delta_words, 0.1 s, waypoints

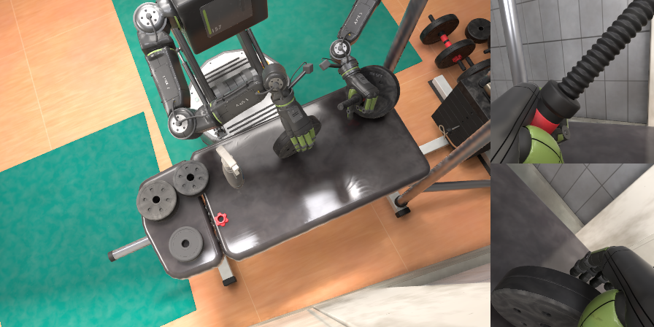R 58 1136 473, -1 100 0, 57 0 -82, 81, tips 15 -1 124, 21 95 125, 4 95 125, -13 95 121, -28 94 107. L 251 1168 524, -4 66 -75, -72 50 48, 17, tips 9 -6 126, 20 -38 68, 6 -37 70, -8 -28 68, -19 -29 69. Base. Camera 1268, -9 95 31, 100 10 0

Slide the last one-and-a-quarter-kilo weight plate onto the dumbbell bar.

R near 1 tipaway 0 close 9t500505500i500495500m500495500r500495500l500489502 L right 2 away 2 tipaway 1 tipright 1 open 2t500500500i499498493m500500498r499501499l502499496 B499500500
